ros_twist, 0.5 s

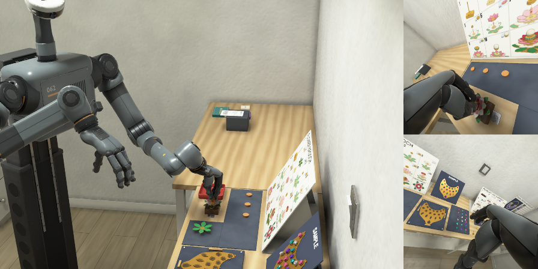R 540 -239 356, 0 0 -100, 100 0 0, 96, tips 17 -13 122, 29 106 123, 6 107 125, -18 107 121. L 553 245 65, 0 -1 -100, -17 -99 1, 2, tips 17 -37 123, 24 -55 125, 6 -56 124, -14 -43 56. Base. Camera 1413 -1120 967, -51 77 -38, 84 55 -2

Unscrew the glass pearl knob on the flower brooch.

right_twist: {linear: {x: 0.000, y: 0.000, z: 0.000}, angular: {x: 0.00, y: 0.00, z: 0.00}}
right_gripper: {position: 0.096}
right_thumb: {thumb_x: 0.000, thumb_y: 0.000, thumb_z: 0.000}
right_index: {index_x: 0.000, index_y: 0.000, index_z: 0.000}
right_middle: {middle_x: 0.000, middle_y: 0.000, middle_z: 0.000}
right_ring: {ring_x: 0.000, ring_y: 0.000, ring_z: 0.000}
left_twist: {linear: {x: 0.001, y: 0.001, z: 0.002}, angular: {x: 0.00, y: -0.01, z: 1.36}}
left_gripper: {position: 0.000}
left_thumb: {thumb_x: 0.000, thumb_y: 0.000, thumb_z: 0.000}
left_index: {index_x: 0.000, index_y: 0.000, index_z: 0.000}
left_middle: {middle_x: 0.000, middle_y: 0.000, middle_z: 0.000}
left_ring: {ring_x: 0.000, ring_y: 0.000, ring_z: 0.000}
cmd_vel: {linear: {x: 0.000, y: 0.000}, angular: {z: 0.000}}
